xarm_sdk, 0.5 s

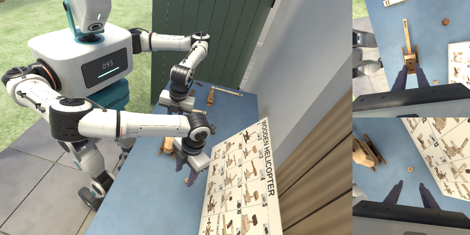R 571 -65 108, 0 0 -100, 94 -35 0, 57. L 411 88 128, 0 0 -100, 94 33 0, 27. Base. Camera 691 -408 733, -35 63 -69, 82 57 11
right.set_servo_cartesian([570.9, -65.1, 108.2, 179.8, 0.0, 69.5])
right.set_gripper_position(380)
left.set_servo_cartesian([410.5, 87.6, 128.3, -179.8, 0.2, 109.4])
left.set_gripper_position(181)
base.move(0.0, 0.0, 0.0)

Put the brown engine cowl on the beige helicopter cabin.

right.set_servo_cartesian([571.1, -64.9, 108.0, 179.7, -0.1, 69.6])
left.set_servo_cartesian([408.1, 88.5, 126.1, -179.9, 0.2, 109.4])
left.set_gripper_position(0)
